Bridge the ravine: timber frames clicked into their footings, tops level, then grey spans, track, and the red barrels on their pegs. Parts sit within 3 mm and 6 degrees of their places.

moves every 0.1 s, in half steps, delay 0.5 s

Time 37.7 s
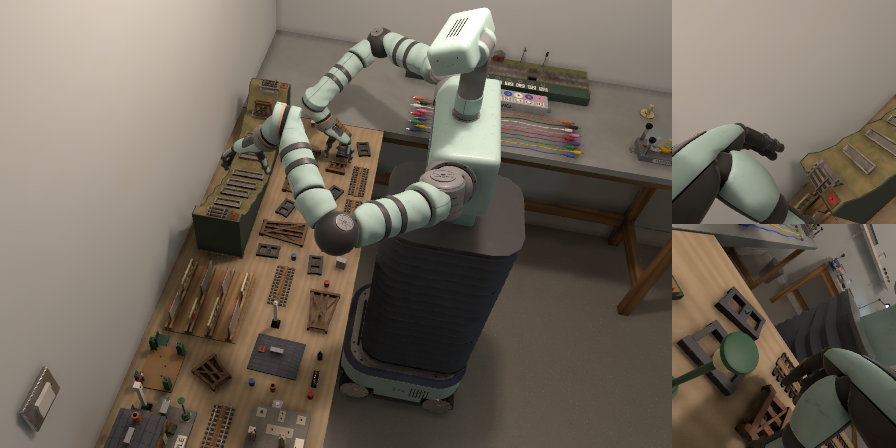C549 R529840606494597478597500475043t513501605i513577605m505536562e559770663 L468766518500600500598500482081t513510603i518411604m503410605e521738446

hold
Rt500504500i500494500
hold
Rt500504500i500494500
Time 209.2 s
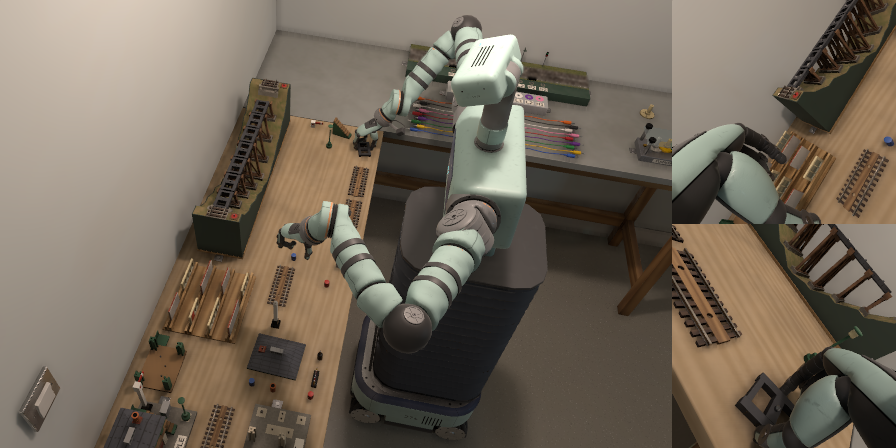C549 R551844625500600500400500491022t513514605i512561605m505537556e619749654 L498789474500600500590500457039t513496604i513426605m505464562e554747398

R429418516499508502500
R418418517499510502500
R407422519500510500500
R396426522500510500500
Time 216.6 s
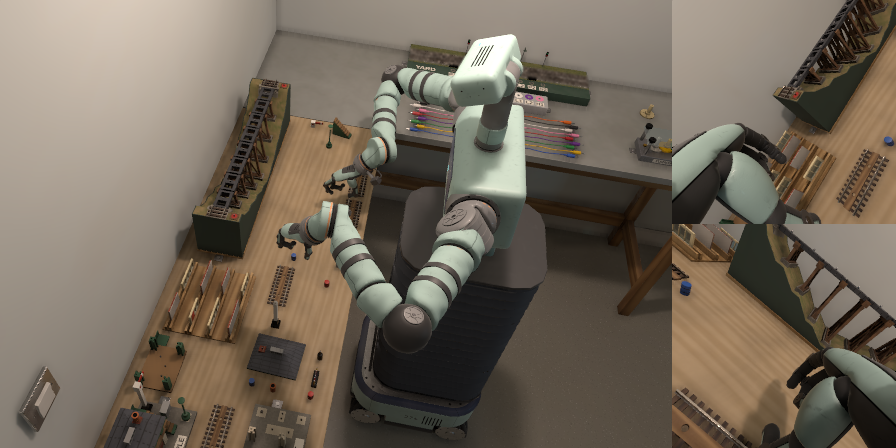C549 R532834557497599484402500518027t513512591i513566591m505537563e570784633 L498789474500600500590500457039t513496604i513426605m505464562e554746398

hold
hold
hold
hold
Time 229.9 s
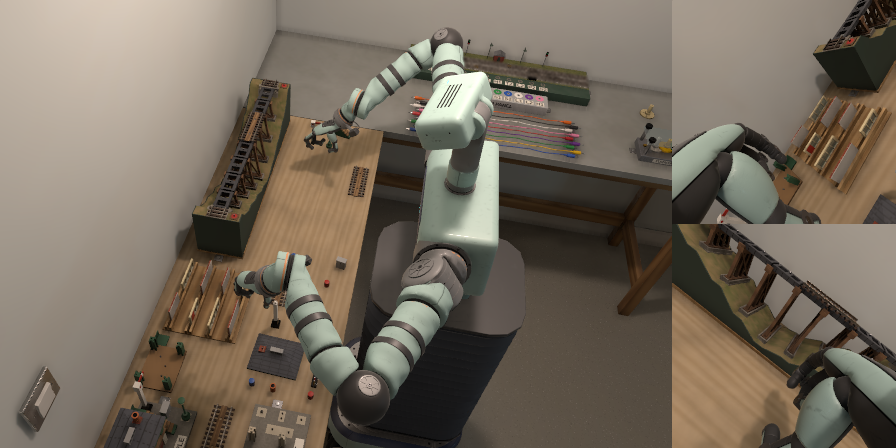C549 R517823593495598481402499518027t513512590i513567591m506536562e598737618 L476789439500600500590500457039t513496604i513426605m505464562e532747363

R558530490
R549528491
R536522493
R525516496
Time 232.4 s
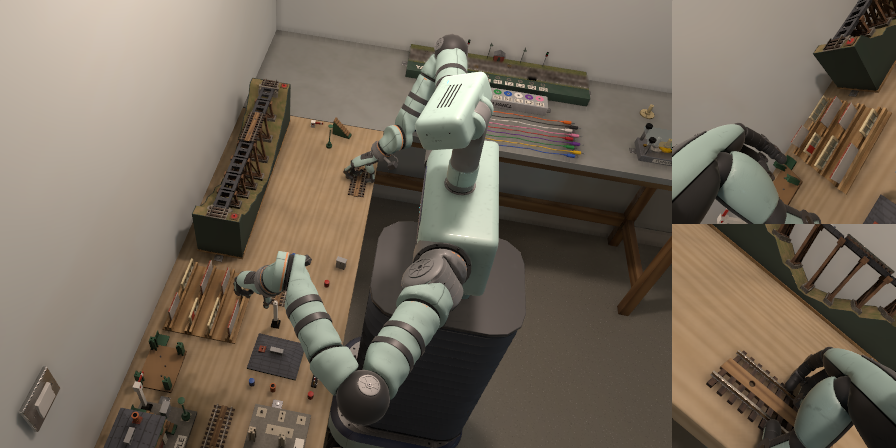C549 R546847588498599483402501518021t514515590i514562591m506536562e602743619 L476789439500600500590500457039t513496604i513426605m505464562e532747363

hold
Rm500500499
hold
hold
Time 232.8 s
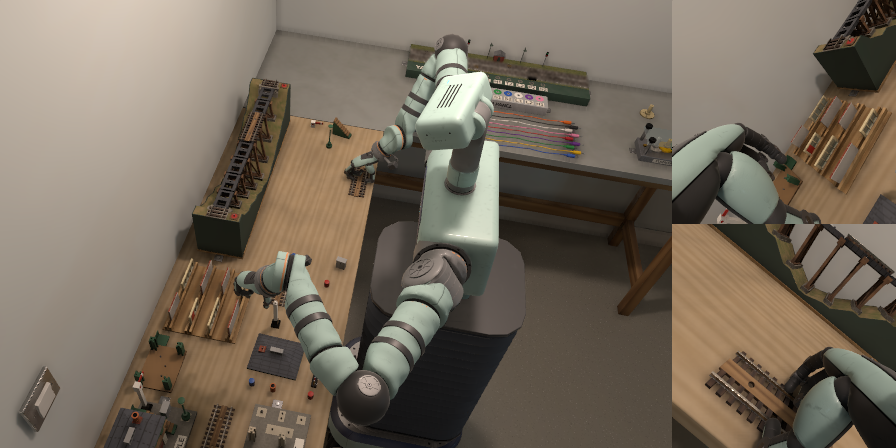C549 R546847588498599483402501518019t514516591i514560591m506536562e602743619 L476789439500600500590500457039t513496604i513426605m505464562e532747363

R490482503
R478466509
R461454516
R446448522t499505499i500493498m500500499
R440450526t499506498i501492497m500501498
R442454527
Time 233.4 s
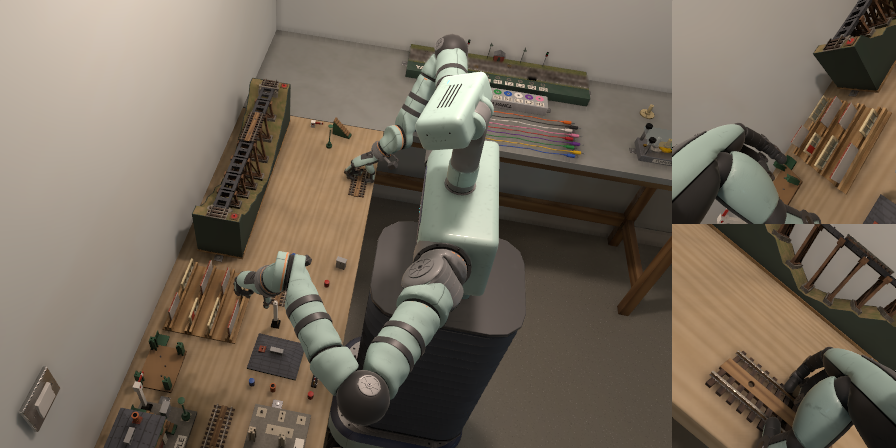C549 R546846588498599483402501518019t514517591i514560592m506536560e602743619 L476789439500600500590500457039t513496604i513426605m505464562e532747363

R445456524t500507498i502491497
R450460523t500508497i501490496m500500499
R452462524
R452462524t501510497i502489496m500500499
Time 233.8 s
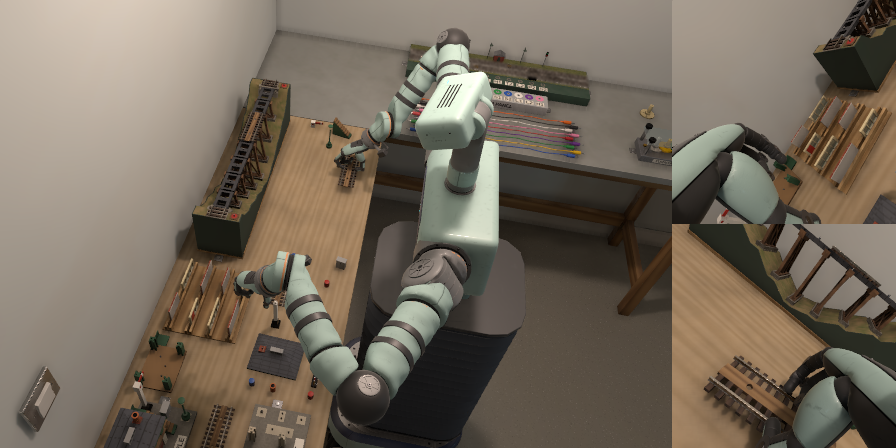C549 R536837592498599483402501518019t514517591i514560592m506536559e602738617 L476789439500600500590500457039t513496604i513426605m505464562e532747363

R447460526
R442458529t500511496i502488495m500500498
R433452534
R424444542t501512496i502487495e463510504
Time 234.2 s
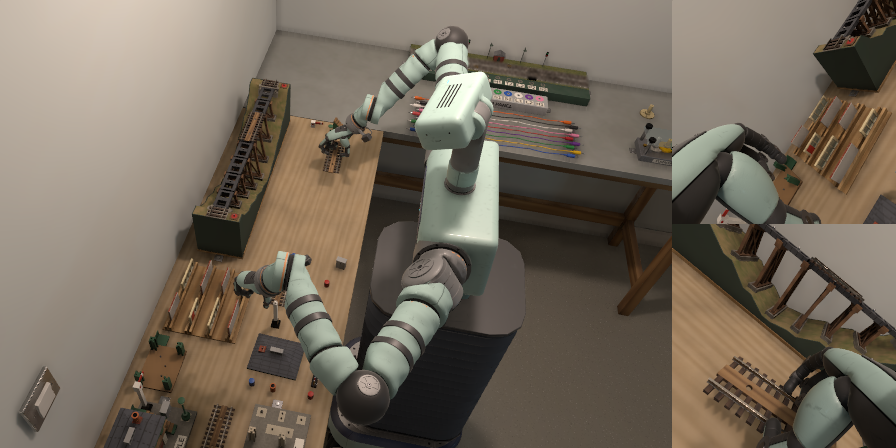C549 R524828598498599483402501518019t513517591i514560592m506537558e601736617 L476789439500600500590500457039t513496604i513426605m505464562e532747363

R414436547t501513495i502486494m500500499
R408430553501498503500
R407430557t501514495i502485493m500500499
R405430561
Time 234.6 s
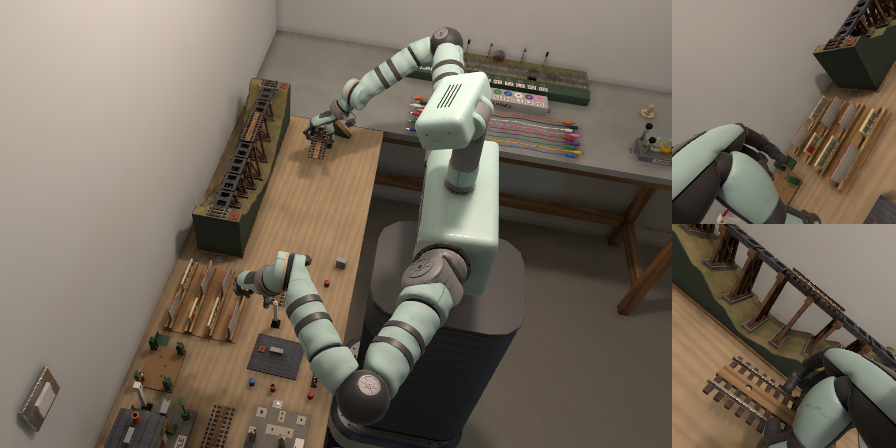C549 R511820604498599483402501518019t514517591i514560592m506537556e597737618 L476789439500600500590500457039t513496604i513426605m505464562e532747363

R410438565t501516494i503484492
R419452565
R439486555t501517494i503483492m500501499
R462520542502500501500
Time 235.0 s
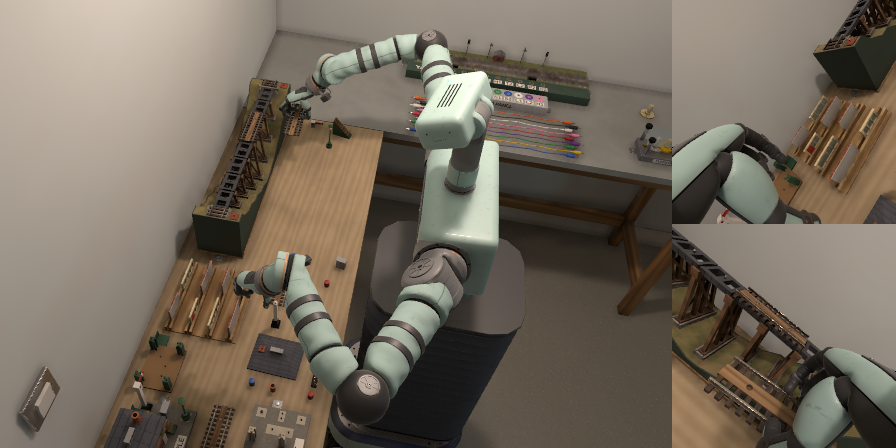C549 R491806616498599483401500517019t514517591i514560592m506537555e588741619 L476789439500600500590500457039t513496604i513426605m505464562e532747363

R483534524
R497534509
R503520503
hold
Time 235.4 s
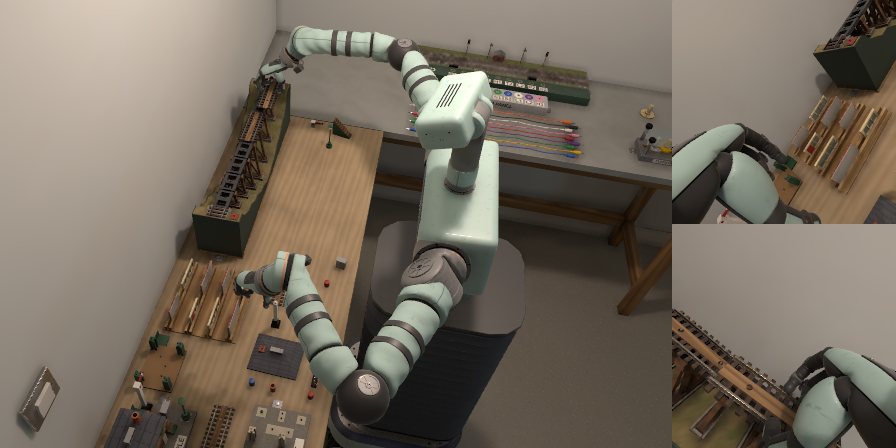C549 R472795629498598483401500516019t514517591i514560592m506537554e569747616 L476789439500600500590500457039t513496604i513426605m505464562e532746363

hold
hold
R503498499491500501500
R502500501484500503500
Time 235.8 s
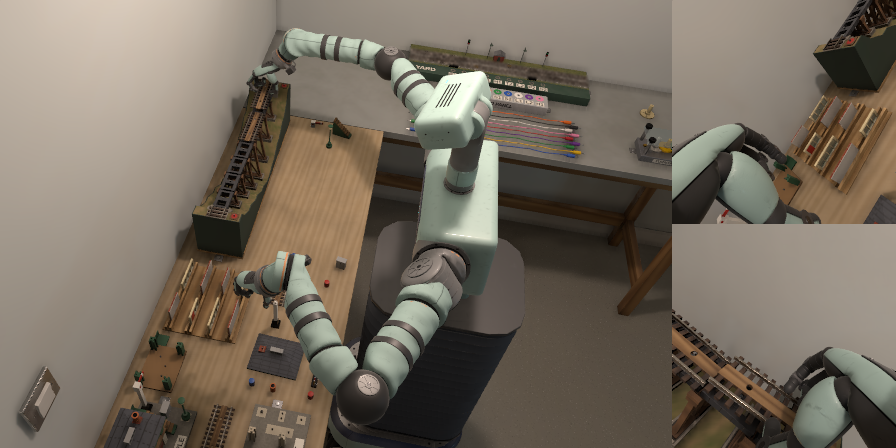C549 R468802634498599483401500516020t514516591i514560592m506538553e561753613 L476789439500600500590500457039t513496604i513426605m505464562e532746363

R502502501485500501500
R503502499489500501500
R503506499
R503508499
R503508497
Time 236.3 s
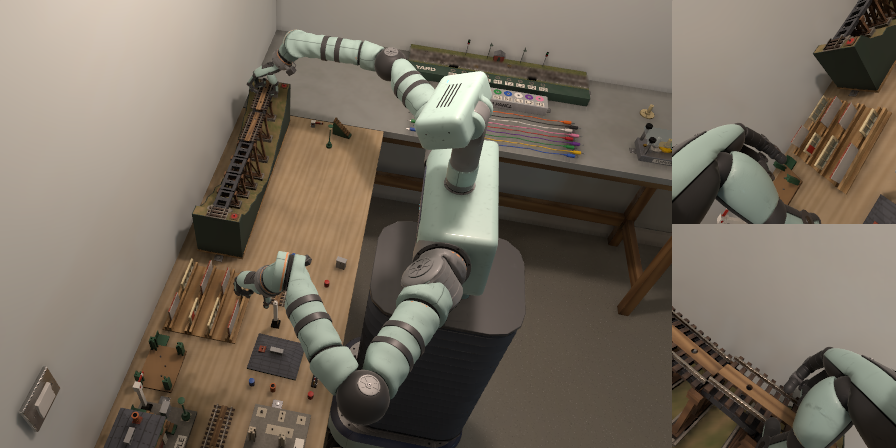C549 R468802634497598481401500516020t514516591i514560592m506538553e561754613 L476789439500600500590500457039t513496604i513426605m505464562e532746363

R503506497
R503504499
R501502498
hold
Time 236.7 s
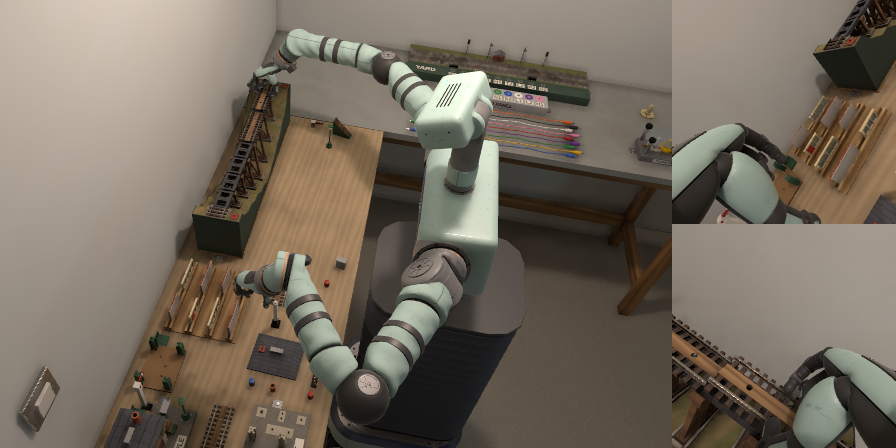C549 R468804634496596473401501516020t514516591i514560592m506538553e559756612 L476789439500600500590500457039t513496604i513426605m505464562e532746363

hold
Rt500513495i502487494m500500499
R503494499t500505499i501495499m500500499
Rt500499500i500501500m500500501
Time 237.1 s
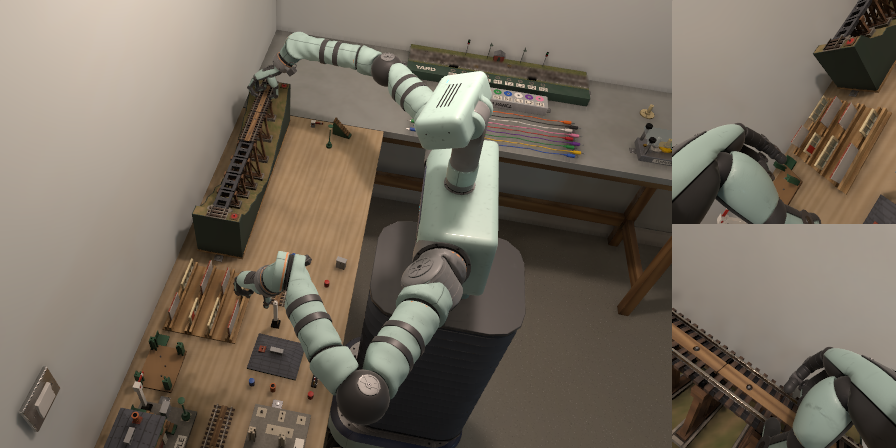C549 R468806634496596473401501516020t514516591i514560592m506538553e559757612 L476789439500600500590500457039t513496604i513426605m505464562e532746363

R503492499t500498500m500500501
R503490497t500497500i500503500
R504486495t499495500i499506500m500499502e497488501
R505470487t499497499i499506499m500499504
R506454470m500500505
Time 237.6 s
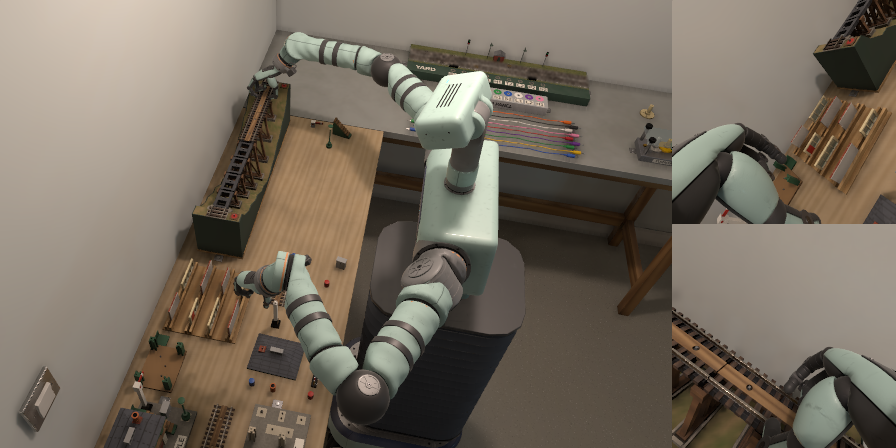C549 R468806634496596473401501516020t514516591i514560592m506538553e558758612 L476789439500600500590500457039t513496604i513426605m505464562e532746363

R510454438m500500505
R517466406m500500504
R520482384502500501500m500499503
R520496372
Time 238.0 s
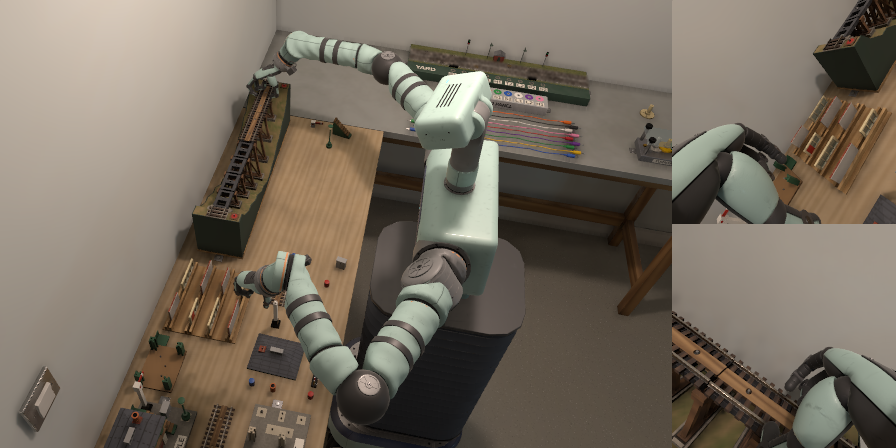C549 R468804633496596473401501516026t513512591i513564592m506537555e559756613 L476789439500600500590500457039t513496604i513426605m505464562e532746363

R521508370503500499500
R521516370
R521522370e485492493
R520524372500500500500
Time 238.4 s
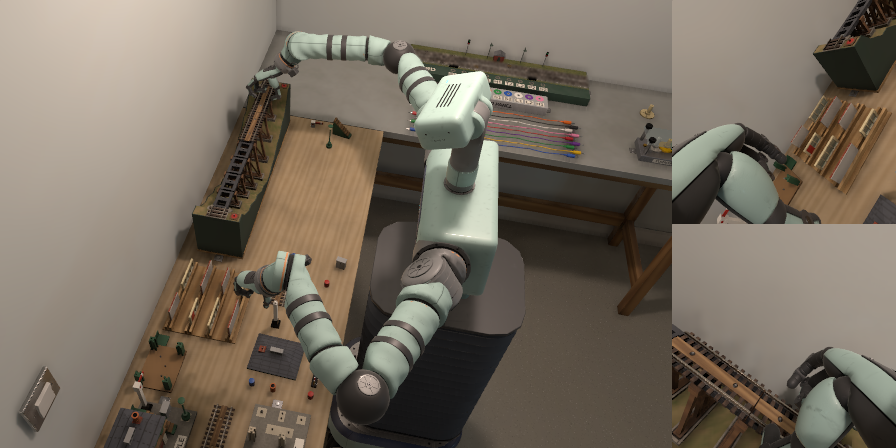C549 R470796618496596474401500516027t513512590i513567591m506537561e566749616 L476789439500600500590500457039t513496604i513426605m505464562e532746363

R520526374503500499500
R520530374m500500501
R520532374500500500500
R522536374502500501500
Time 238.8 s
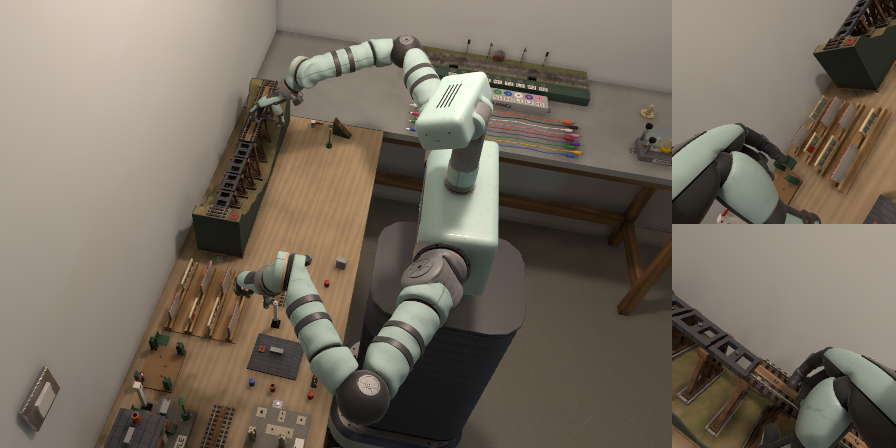C549 R474799590496597476401500517027t513512590i513567591m506536562e570744616 L476789439500600500590500457039t513496604i513426605m505464562e532747363

R521538376
R520538378501500498500
R520540378503500499500
R520542378e419546426
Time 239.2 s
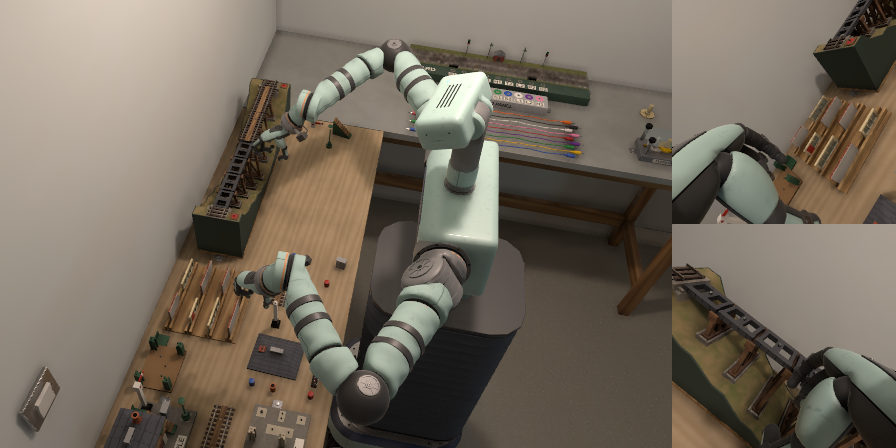C549 R478806562497597478401500517027t513512590i513567591m506536562e562746614 L476789439500600500590500457039t513496604i513426605m505464562e532747363

R520544380e424548413
R519546382502502501500e432552407
R521552382e442556398
R522554387502500501500
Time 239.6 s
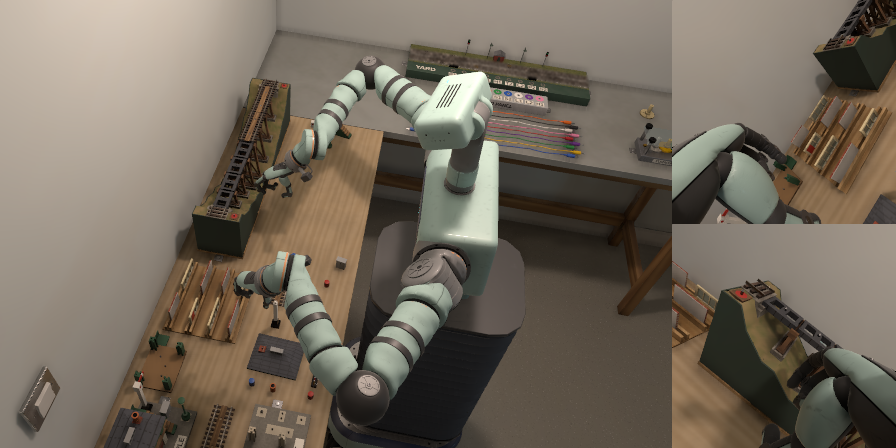C549 R483815535497598480401500517027t513512590i513567591m506536563e547755605 L476789439500600500590500457039t513496604i513426605m505464562e532747363

R518550403
R516546423500500500500
R510538451500500500500
R506528477
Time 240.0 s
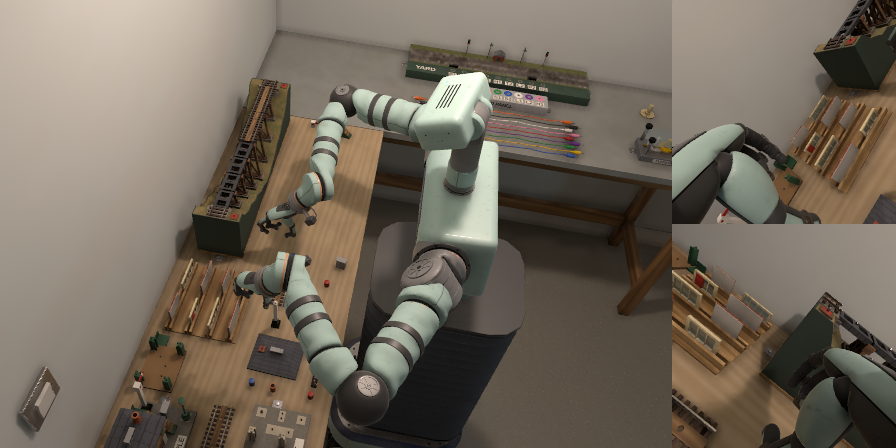C549 R486826508497598482402500517027t513512590i513567591m506536563e530766587 L476789439500600500590500457039t513496604i513426605m505464562e532747363

R504512493
hold
hold
hold
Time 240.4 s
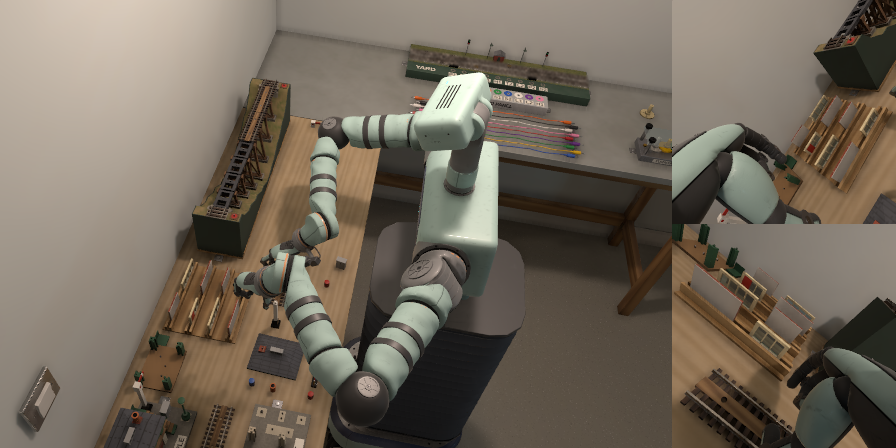C549 R489837488497598483402500518027t513512590i513567591m506536563e523778566 L476789439500600500590500457039t513496604i513426605m505464562e532746363

hold
hold
R501498503
R503498505
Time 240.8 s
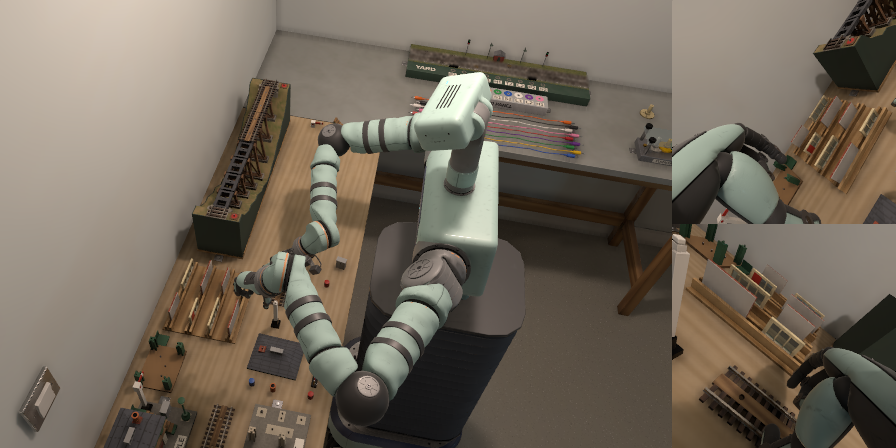C549 R490840486497598483402500517027t513512590i513567591m506536563e523781563 L476789439500600500590500457039t513496604i513426605m505464562e532747363

hold
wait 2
R502506501
R503516499
R504520499
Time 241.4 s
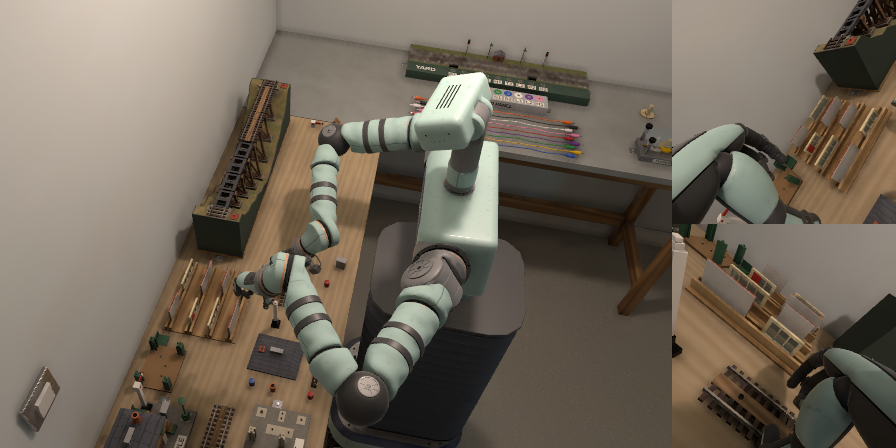C549 R490840487497598483402500517027t513512590i513567591m506536563e523781563 L476789439500600500590500457039t513496604i513426605m505464562e532747363

R504520499500498500500e500506494
R504518501
R502510501500500500500
R502504501
hold
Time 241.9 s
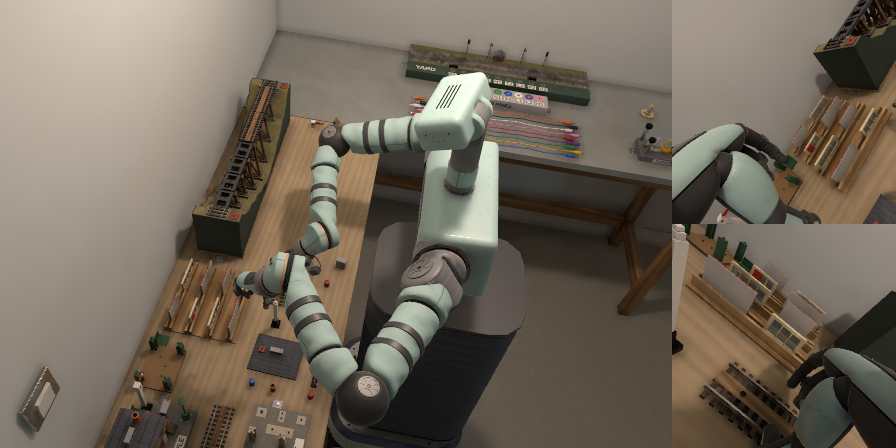C549 R490842487497598483402500518027t513512590i513567591m506536563e523782563 L476789439500600500590500457039t513496604i513426605m505464562e532747363

hold
Rt500502500i500497500
Rt501505500i501495500
hold
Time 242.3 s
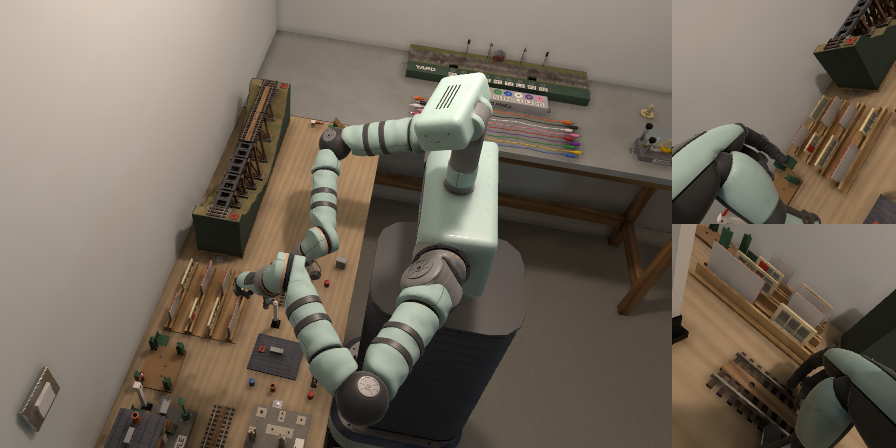C549 R490846486497598483401500517027t513512590i513567591m506536563e524784562 L476789439500600500590500457039t513496604i513426605m505464562e532747363

Ri501495500
Ri500495500
Ri499500500
Ri500497499m500500499
Rm500500498
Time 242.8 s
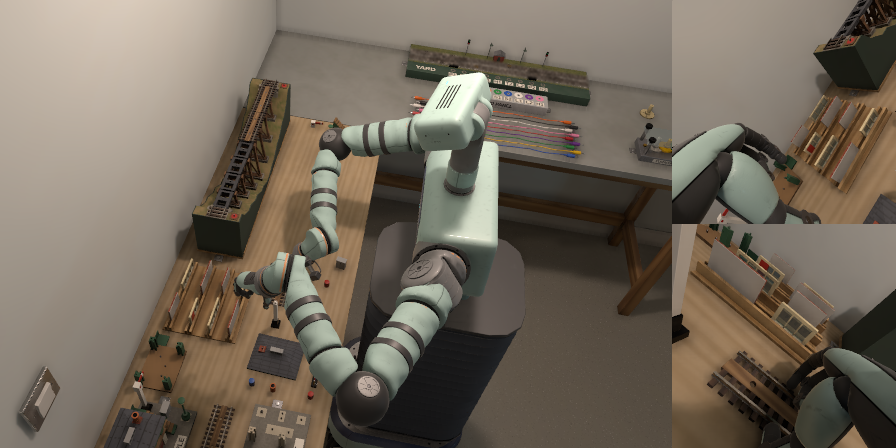C549 R490847486497598483401500517024t513513590i513564591m506536563e524784562 L476789439500600500590500457039t513496604i513426605m505464562e532747363

Rt500503499i501495499
Rt500504499i501495499m500500498
Rm500500498
hold
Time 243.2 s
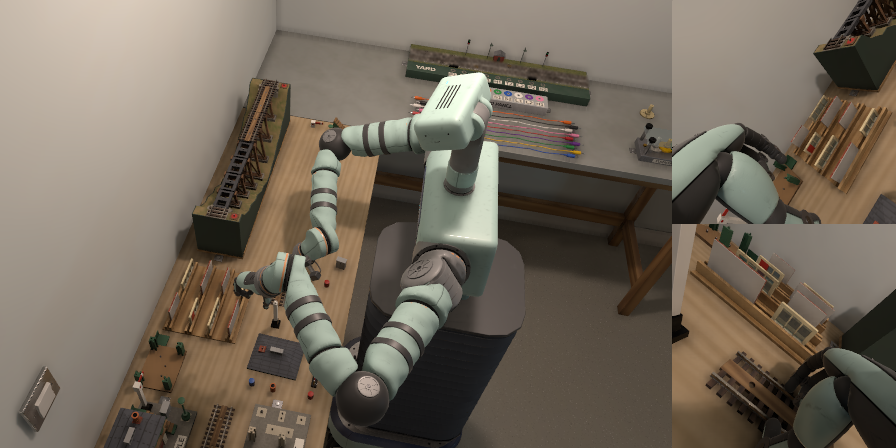C549 R490847486497598483401500517020t514516591i514561592m506536563e524784562 L476789439500600500590500457039t513496604i513426605m505464562e532747363

Rt500504499i501494499
R502494501
R501478503t500506498i501493498m500500499
R500458506t500507498i501492497m500500498
R496430518
R489408532t500509497i501490496e490440535
R481398550e496426549
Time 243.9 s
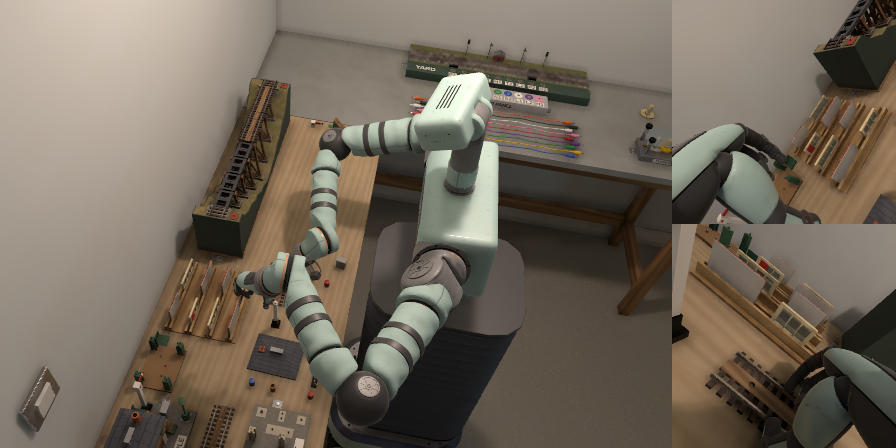C549 R490847486497598483401500517019t514517591i514560591m506536559e524784562 L476789439500600500590500457039t513496604i513426605m505464562e532747363

R474396569e506424563
R469404585500502500500t500511497i502489496m500501499
R464414593
R461422601t500512496i502487495m500500498
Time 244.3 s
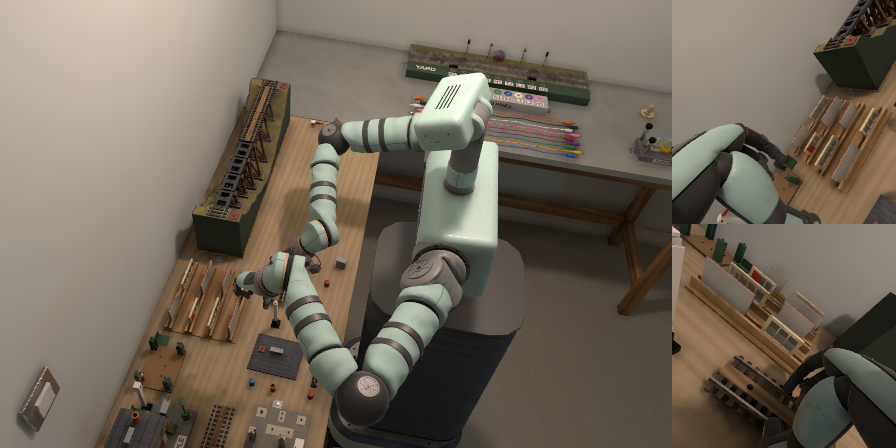C549 R489838488497598483401500517019t514517591i514560592m506536558e523779565 L476789439500600500590500457039t513496604i513426605m505464562e532747363

R460432607
R456442610t501514495i502486494
R455448614500502500500
R454456615
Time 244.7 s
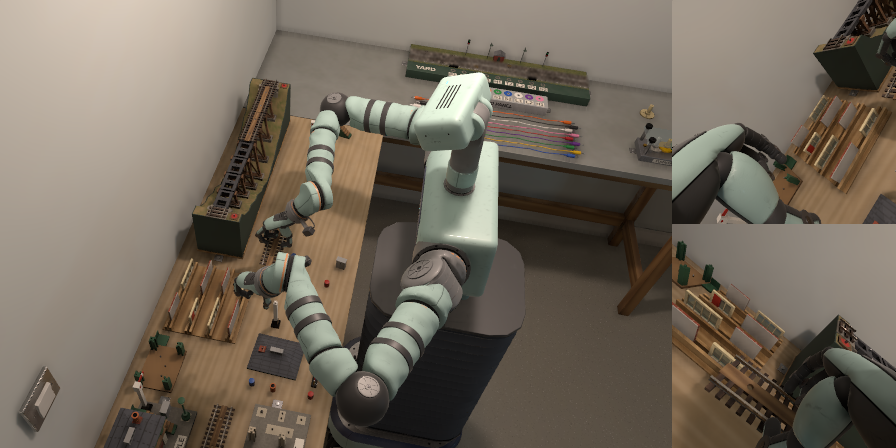C549 R484817502497598483402500517019t514517591i514560592m506537557e524764579 L476789439500600500590500457039t513496604i513426605m505464562e532747363

R456466618t501515494i503485493m500501499
R455478620
R454490617501502503500t501517494i503484493m500501498
R461510601
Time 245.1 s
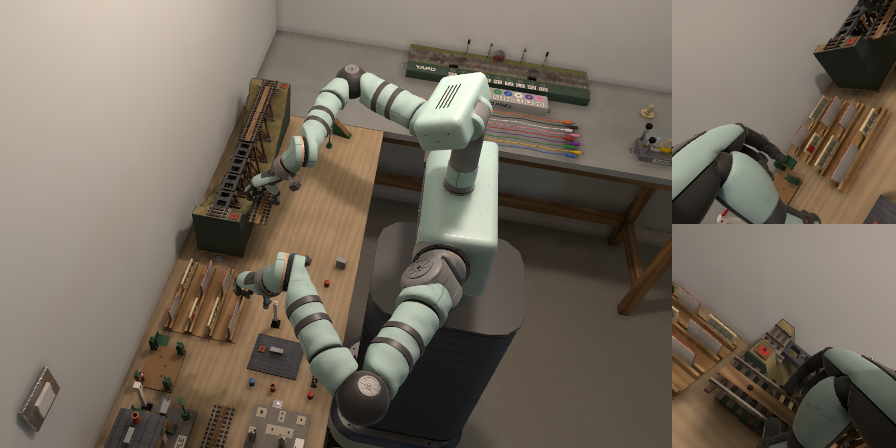C549 R474802525497598483402500518019t514517591i514560592m506537555e535754595 L476789439500600500590500457039t513496604i513426605m505464562e532747363

R471524579
R482530547
R494528519
R501514504
